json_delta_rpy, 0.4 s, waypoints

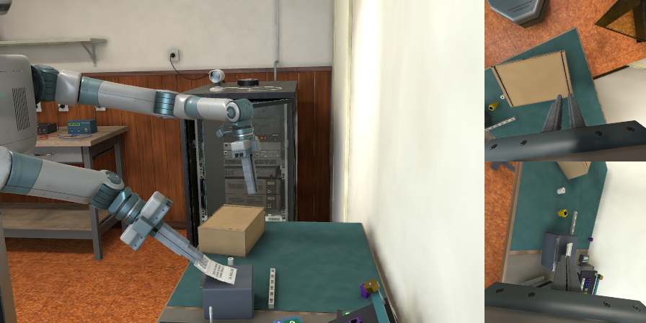R 757 -227 974, 75 14 -64, 63 12 77, 0. L 796 247 998, 15 -5 -99, 15 99 -3, 14. Base. Camera 1081 -1150 1418, -22 95 -22, 98 21 -3

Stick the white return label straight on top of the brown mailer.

{"right": {"position": {"x": -3.9, "y": 51.2, "z": 47.1}, "rotation": {"roll": -0.1, "pitch": -0.6, "yaw": -2.6}}, "left": {"position": {"x": -6.0, "y": -19.6, "z": 0.9}, "rotation": {"roll": 2.6, "pitch": 7.8, "yaw": 2.7}}, "base": {"forward": -0.1, "left": -0.1, "turn_left": 0.0}}
